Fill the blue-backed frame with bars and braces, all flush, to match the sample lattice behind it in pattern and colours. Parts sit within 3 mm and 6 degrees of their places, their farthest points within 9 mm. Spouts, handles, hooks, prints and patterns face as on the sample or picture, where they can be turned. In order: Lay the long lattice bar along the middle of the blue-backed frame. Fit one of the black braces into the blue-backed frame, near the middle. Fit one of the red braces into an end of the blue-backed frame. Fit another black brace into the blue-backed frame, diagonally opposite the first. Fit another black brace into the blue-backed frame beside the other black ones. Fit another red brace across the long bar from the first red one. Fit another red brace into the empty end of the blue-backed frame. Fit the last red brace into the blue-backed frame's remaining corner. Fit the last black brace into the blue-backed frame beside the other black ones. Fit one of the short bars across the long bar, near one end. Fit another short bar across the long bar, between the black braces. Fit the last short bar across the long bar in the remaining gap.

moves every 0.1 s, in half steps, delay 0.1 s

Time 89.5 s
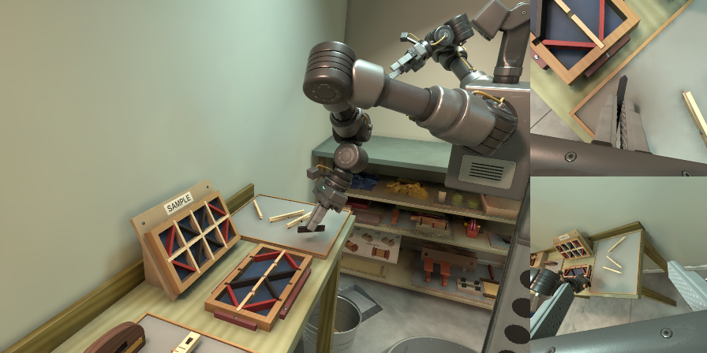C518 R607518577420558482509542590110e683491645 L532613473455589495490500599006e536514436

L465502471501540503500e541564337
L463502471500540500500e555576344
L464500469500540500500e565576360
L463500471500542500500e571566379
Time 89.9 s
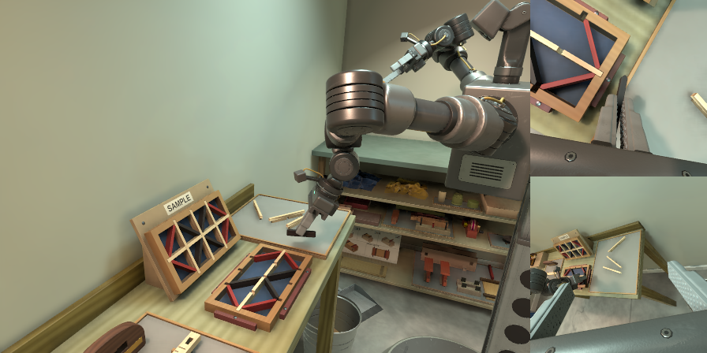C518 R607518577420558482510542590110e683491645 L524614467455589508518500598006e546528405

L465500471499542502500
L465500471499542502500
L467500472500540500500
L467500472502540501500
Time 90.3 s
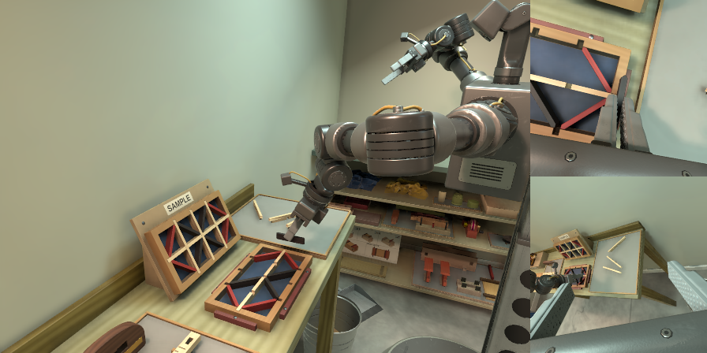C518 R607518577420558482509542590110e683491645 L517614461459589520545500589006e558536388

L466500470502540501500
L466502470500540500500
L466502470500540500500
L468500471499540502500
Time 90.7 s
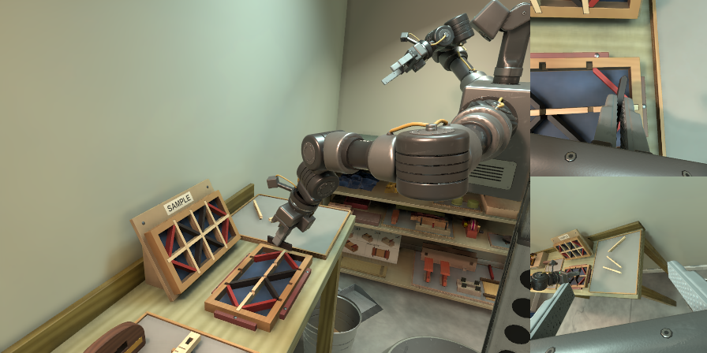C518 R607518577420558482509542590110e683491645 L510614455467589531568500573006e565540382

L468500471499540502500
L468502471499540502500
L470506471500538500500
L473518473500532500500
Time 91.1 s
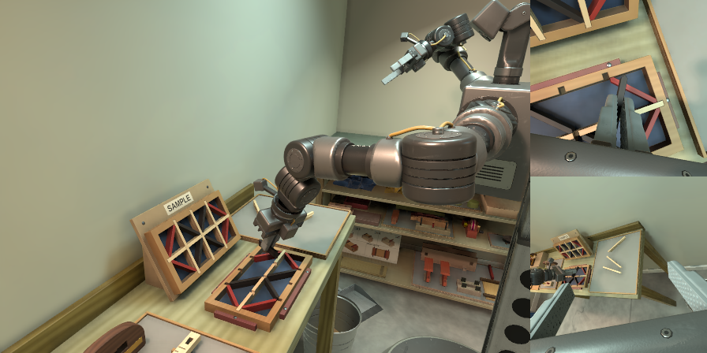C518 R607518577420558482510542590110e683491645 L503614449476589539586500551006e565539383

L479526479500526500500
L487526487497518501500
L491518491497510501500
L496510496500504500500
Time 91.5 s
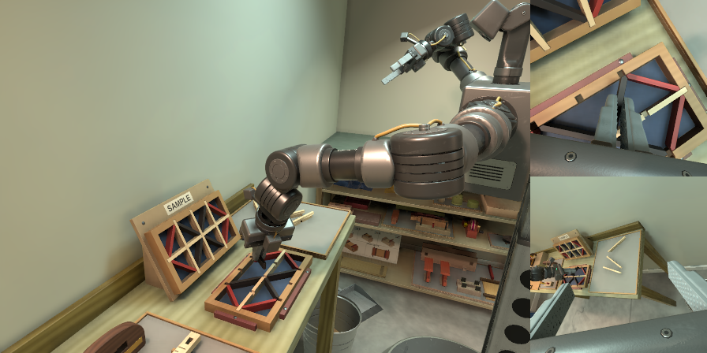C518 R607518577420558482510542590110e683491645 L499619445483589542593500536006e562539385

hold
hold
hold
L501504503
L503508504
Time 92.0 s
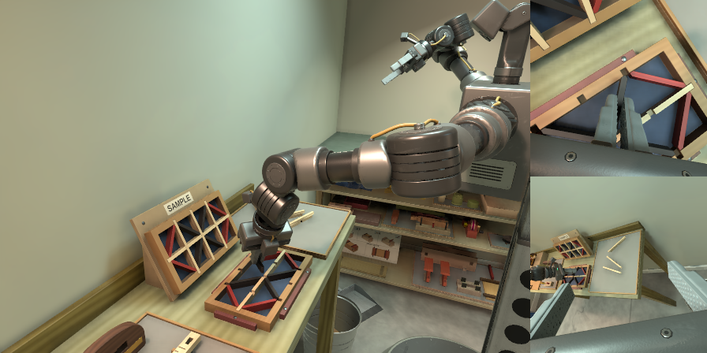C518 R607518577420558482510542590110e683491645 L499620445484589543594500535006e561539386

L501516503
L500520500
L500522500
L501528498
